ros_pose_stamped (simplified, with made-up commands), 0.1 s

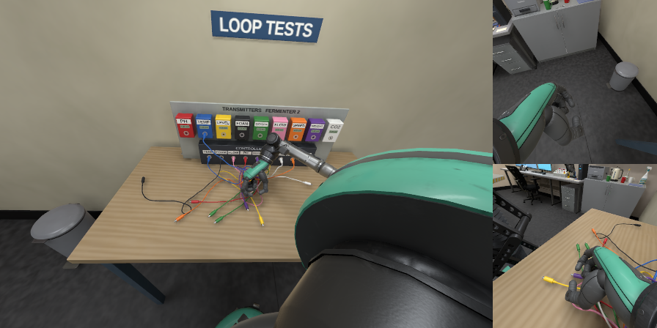R 347 -373 66, -48 23 -85, 45 90 -1, 11, tips 18 28 107, 18 66 108, 6 44 74, -10 40 66, -21 39 60. L 459 463 176, 26 -37 -89, -56 -81 18, 10, tips 17 -30 106, 18 -65 108, 6 -43 74, -10 -40 66, -22 -39 59. Base. Head -43 37. Camera 97 -59 558, 54 -54 -64, -68 -73 5
right_pose: {position: {x: 0.3469, y: -0.3726, z: 0.0660}, orientation: {x: -0.221, y: -0.935, z: -0.060, w: 0.270}}
right_gripper: {position: 0.0114}
right_thumb: {thumb_x: 0.0178, thumb_y: 0.0283, thumb_z: 0.1066}
right_index: {index_x: 0.0175, index_y: 0.0659, index_z: 0.1077}
right_middle: {middle_x: 0.0060, middle_y: 0.0435, middle_z: 0.0743}
right_ring: {ring_x: -0.0097, ring_y: 0.0402, ring_z: 0.0661}
right_little: {little_x: -0.0214, little_y: 0.0391, little_z: 0.0597}
left_pose: {position: {x: 0.4593, y: 0.4634, z: 0.1758}, orientation: {x: 0.934, y: -0.272, z: 0.181, w: 0.147}}
left_gripper: {position: 0.0095}
left_thumb: {thumb_x: 0.0170, thumb_y: -0.0297, thumb_z: 0.1061}
left_index: {index_x: 0.0176, index_y: -0.0650, index_z: 0.1079}
left_middle: {middle_x: 0.0061, middle_y: -0.0435, middle_z: 0.0745}
left_ring: {ring_x: -0.0098, ring_y: -0.0404, ring_z: 0.0657}
left_little: {little_x: -0.0217, little_y: -0.0394, little_z: 0.0593}
base: {forward: 0.0000, left: 0.0000, turn_left: 0.000}
head: {pan: -0.746, tilt: 0.643}

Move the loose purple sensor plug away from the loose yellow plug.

right_pose: {position: {x: 0.3640, y: -0.3574, z: 0.0436}, orientation: {x: -0.215, y: -0.938, z: -0.061, w: 0.266}}
right_thumb: {thumb_x: 0.0178, thumb_y: 0.0281, thumb_z: 0.1066}
right_index: {index_x: 0.0175, index_y: 0.0658, index_z: 0.1076}
right_middle: {middle_x: 0.0060, middle_y: 0.0436, middle_z: 0.0745}
right_ring: {ring_x: -0.0098, ring_y: 0.0402, ring_z: 0.0663}
right_little: {little_x: -0.0213, little_y: 0.0395, little_z: 0.0593}
left_pose: {position: {x: 0.4593, y: 0.4636, z: 0.1758}, orientation: {x: 0.933, y: -0.272, z: 0.181, w: 0.148}}
left_gripper: {position: 0.0093}
left_thumb: {thumb_x: 0.0170, thumb_y: -0.0296, thumb_z: 0.1061}
left_index: {index_x: 0.0176, index_y: -0.0645, index_z: 0.1083}
left_middle: {middle_x: 0.0060, middle_y: -0.0442, middle_z: 0.0742}
left_ring: {ring_x: -0.0103, ring_y: -0.0404, ring_z: 0.0660}
left_little: {little_x: -0.0215, little_y: -0.0399, little_z: 0.0588}
base: {forward: 0.0001, left: 0.0000, turn_left: 0.000}
head: {pan: -0.744, tilt: 0.643}
